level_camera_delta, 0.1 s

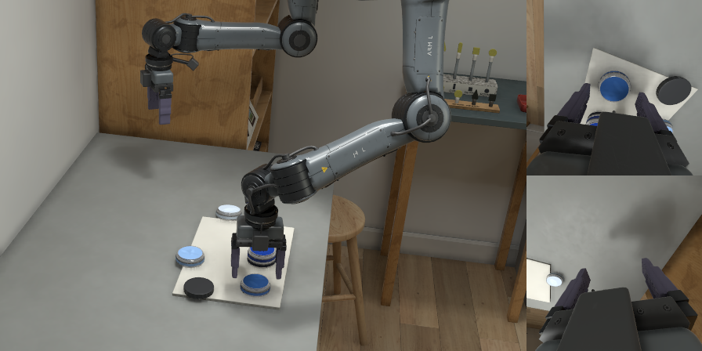R -218 823 1930, 0 100 0, -39 0 92, 94. L 51 955 1415, 0 100 0, -100 0 -5, 82. Base. Camera 1009, 3 46 89, 100 -7 0

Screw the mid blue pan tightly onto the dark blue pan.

R500500500 L499520498500500500500 B500500500
